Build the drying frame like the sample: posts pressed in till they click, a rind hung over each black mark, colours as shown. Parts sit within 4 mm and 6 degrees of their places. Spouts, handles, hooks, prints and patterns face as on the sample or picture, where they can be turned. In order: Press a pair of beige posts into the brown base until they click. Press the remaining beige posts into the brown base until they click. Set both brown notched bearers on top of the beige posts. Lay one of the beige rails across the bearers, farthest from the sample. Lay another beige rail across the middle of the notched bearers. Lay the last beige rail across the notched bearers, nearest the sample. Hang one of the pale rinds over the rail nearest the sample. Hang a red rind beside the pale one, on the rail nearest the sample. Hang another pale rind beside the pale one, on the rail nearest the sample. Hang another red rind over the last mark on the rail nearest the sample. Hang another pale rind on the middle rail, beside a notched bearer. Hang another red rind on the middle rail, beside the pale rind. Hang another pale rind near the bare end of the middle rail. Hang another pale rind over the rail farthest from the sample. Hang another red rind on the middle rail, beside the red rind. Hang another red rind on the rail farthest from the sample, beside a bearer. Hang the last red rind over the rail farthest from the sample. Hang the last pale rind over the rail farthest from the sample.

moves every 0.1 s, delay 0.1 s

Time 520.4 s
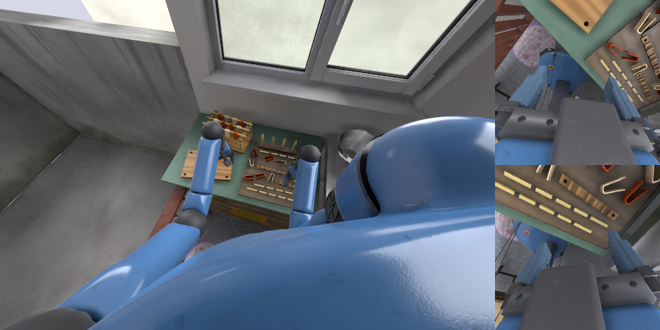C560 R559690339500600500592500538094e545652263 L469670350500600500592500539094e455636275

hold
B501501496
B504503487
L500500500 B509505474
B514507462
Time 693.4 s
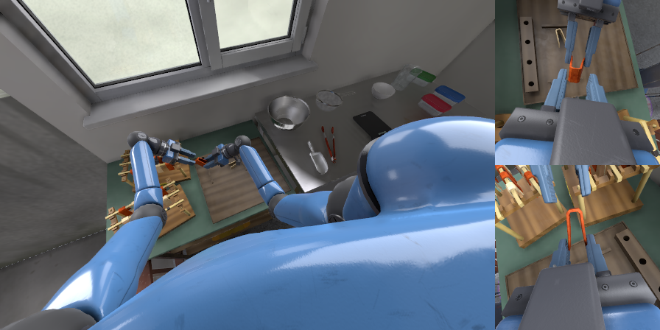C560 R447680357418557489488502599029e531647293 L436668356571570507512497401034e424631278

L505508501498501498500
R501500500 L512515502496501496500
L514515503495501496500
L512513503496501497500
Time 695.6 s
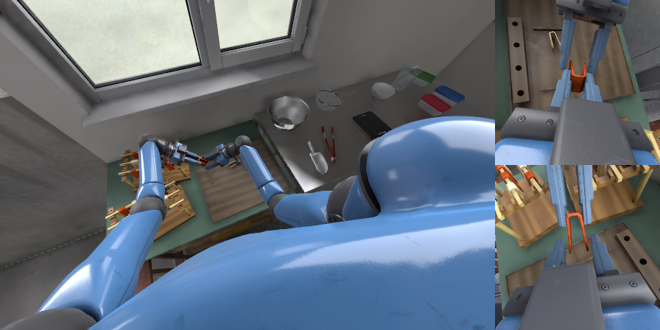C560 R447680357418557489488502599042e531647293 L441675357576565500509489401022e424628283

R512511502504498493500 L488494494500496507500
R513512504507496487500 L488499486501494514500
R514512506508495485500 L489501479502492517500
R515512508508494484500 L489500476503491517500
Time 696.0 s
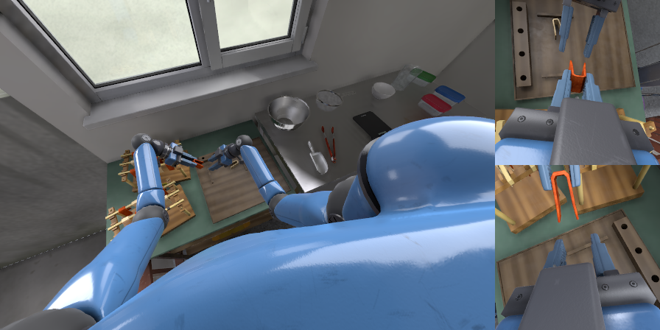C560 R453685359427567490484497599042e532647292 L436673353566575506517492402022e425632277

R515512509508494484500 L489499473503491516500
R515513510507494484500 L489499471503491515500
R515513511507493484500 L488498470504491515500
R515512511507493484500 L488496468504491516500
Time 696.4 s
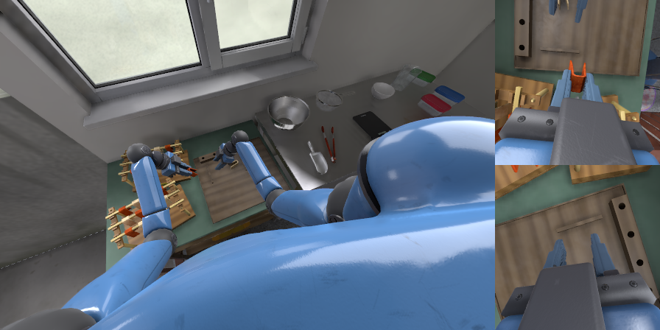C560 R459691363446584493473491596042e529646296 L431673341544588518532503405022e431643262

R516511511506493484500 L487494465504490516500
R516511511506493483500 L486492462504490516500
R516511510505492483500 L484492460502490516500
R516511510504492484500 L483494459501490515500
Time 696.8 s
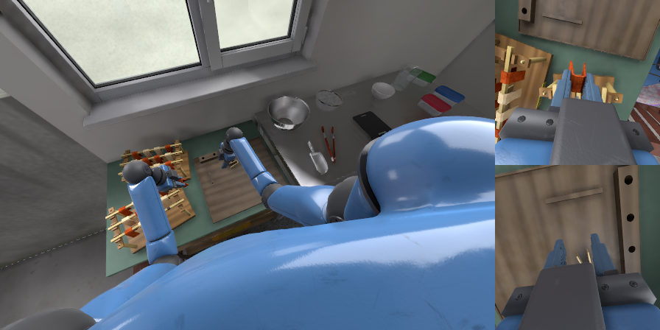C560 R466696368469595496460491591042e525643301 L425670325518594528543518412022e438650244

R516511511504492484500 L481498456499490515500
R515510510504492484500 L480501454497490515500
R513508508503494486500 L482505459495491512500
R510506506502495489500 L485507468494493509500
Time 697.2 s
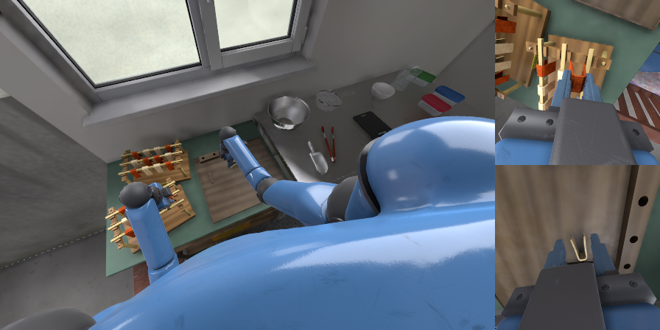C560 R473701372493600499448497585042e521640305 L417669306492596527551527419022e445652227

R505503503501497494500 L491505483496496505500
L497502495
R500500500
hold
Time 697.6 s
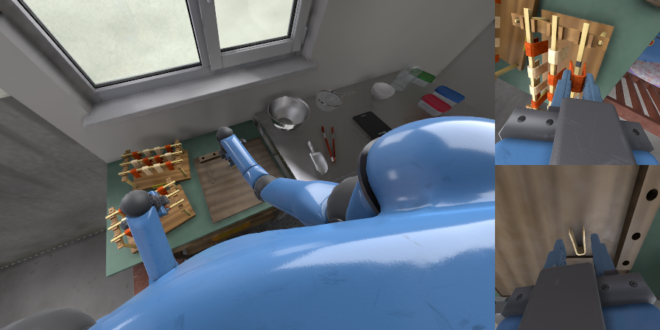C560 R475702374500600500445500583042e518638307 L413671299485596522554527420022e447652220

L500501500
L500506502497501498500
L499513505494502496500
L498521507492502494500
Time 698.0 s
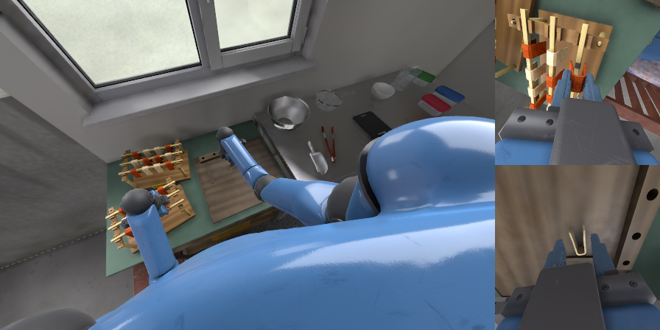C560 R475702374500600500445500583042e518638307 L413673300487597519554523419022e447652222

R500503501 L497526507491502493500
R500513500 L497524505492501494500
R500524499 L498520502493500495500
R500527499 L500516500495500497500
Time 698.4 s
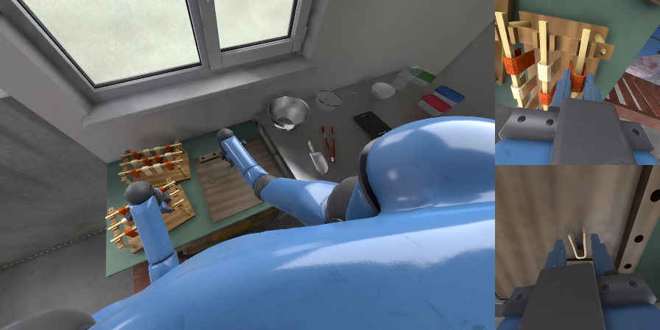C560 R475706374500600500445500583042e519638307 L412683302497600507553508416022e444652228

R500524499 L500511500497500498500
R501513499 L500506500
R500504500
hold
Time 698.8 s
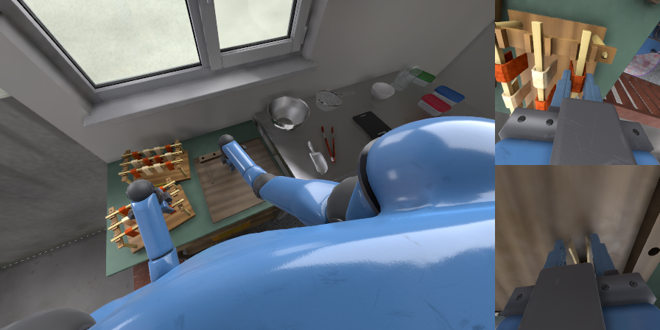C560 R475715374500600500445500583042e517637309 L412687303499600503554503416023e442652232

R499500501500500500485 L499505501500500500512
R499500501
hold
hold
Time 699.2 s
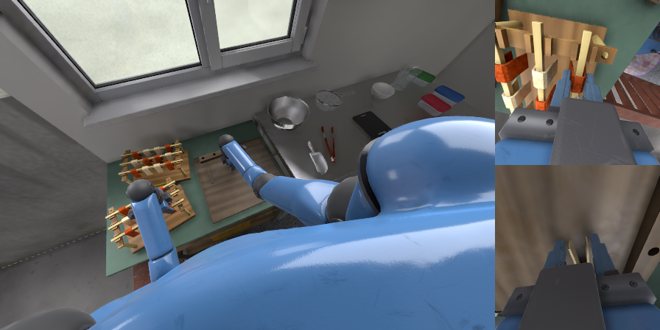C560 R475715374500600500445500583042e517637309 L412687303499600503554503416031e442652232

L500500500
hold
R501497499 L501497499
R500485499500501500500 L501487499505500503500
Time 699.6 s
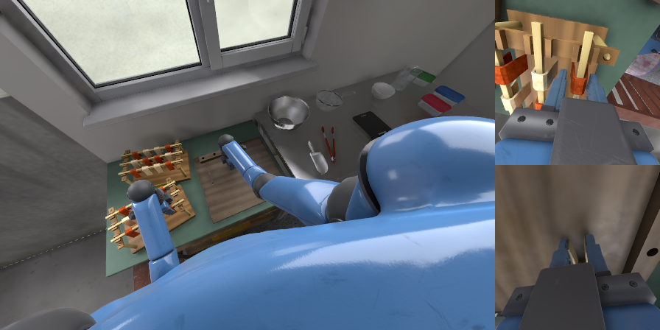C560 R475715373500600500445500583029e518637308 L412688303499600503554503416035e443652231

R499474500500503500500 L501477500509499506500
R498476499499509500500 L504478504511494505500
R497485498497515500500 L508484508513489503500
R496490498496518500500 L511489513514487502500
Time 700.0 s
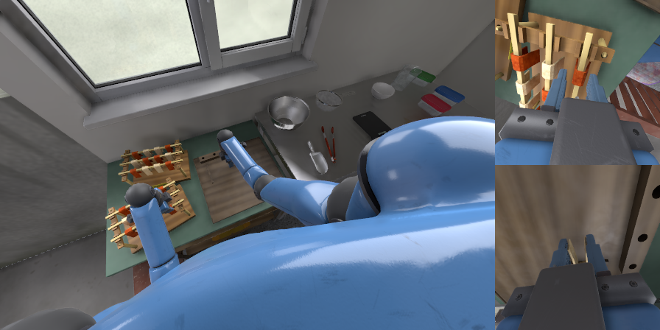C560 R474706373500600499453501588029e518638307 L413680304492598516558518421035e445652227

R495491499496519500500 L513492516513487501500
R494490499496519499500 L515494518513488500500
R493489499496519499500 L517495519514488499500
R493489498496519499500 L518495519515488499500
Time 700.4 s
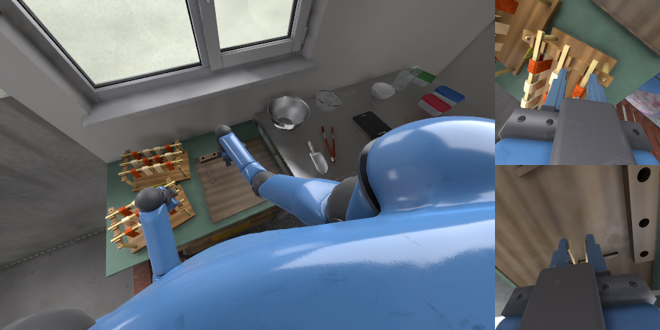C560 R472701373500600493481507598029e516636310 L419676311486593534572533439035e447652220

R493489498497518499500 L520496520515488498500
R492489498497518499500 L521497522515489498500
R492489498496518498500 L521498523515489497500
R492489499496518498500 L521499523515489496500
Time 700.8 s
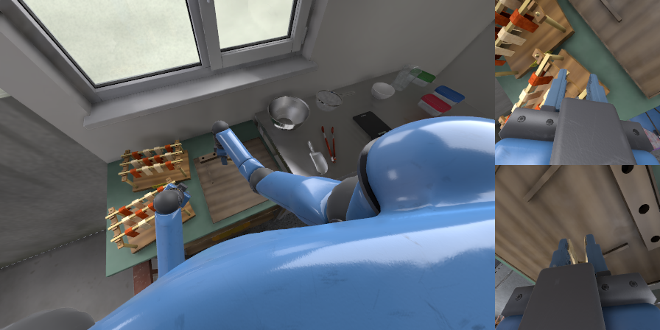C560 R468697372499599488509512599029e514634312 L428675321480584551582543461035e447652216

R492489498496519498500 L521499523515490496500
R492488498496519498500 L521498524515491496500
R492488498496518497500 L521498523515491496500
R492489498496518497500 L521499522516491495500
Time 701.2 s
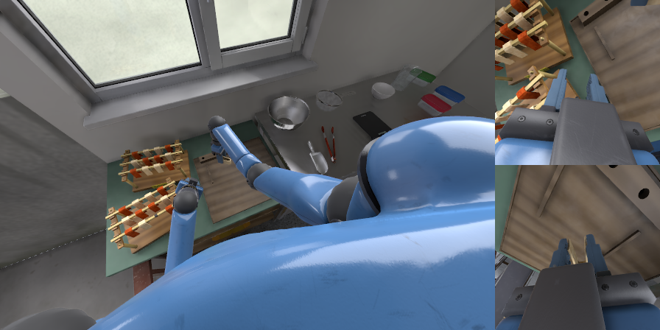C560 R465692371498598483537517591029e512630315 L437674331476572565589544485035e445652215

R492489498496518497500 L522499522516491494500
R492489498496518496500 L521498522516492494500
R492488498497518496500 L520498522516493494500
R492489498496518496500 L520498521516493493500
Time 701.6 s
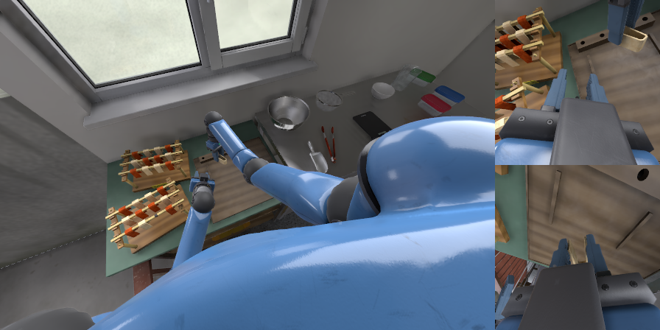C560 R461687370498597478562519576029e509627318 L447674341472556578592538506035e444652218

R492489498496518496500 L521497520516493492500
R492488498496518496500 L520496520517494492500
R493489498496518496500 L519496519516495493500
R493489498496518495500 L516497515514496494500
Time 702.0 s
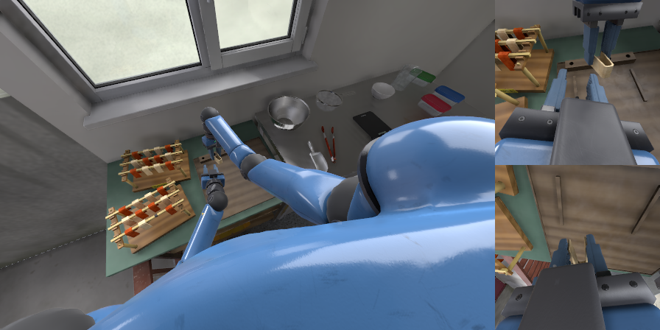C560 R458682369497596473581518555029e506623320 L455672350469539587594523524035e445652224

R493489498496518495500 L512497512511498495500
R494490499497515496500 L507498506506499496500
R495493499497511497500
R497496499499506498500
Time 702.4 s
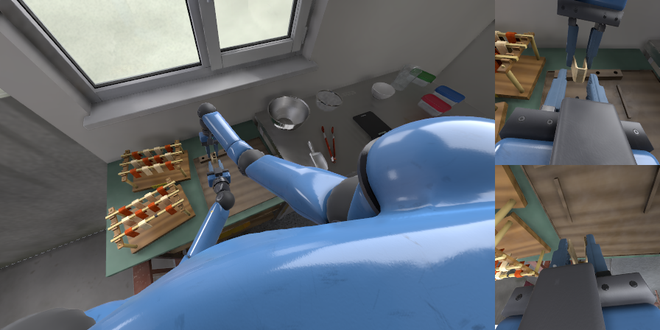C560 R455678369497595468593514533029e504620322 L460671354468529590595514529035e447652228

R499498499500502499500
hold
hold
L496503509
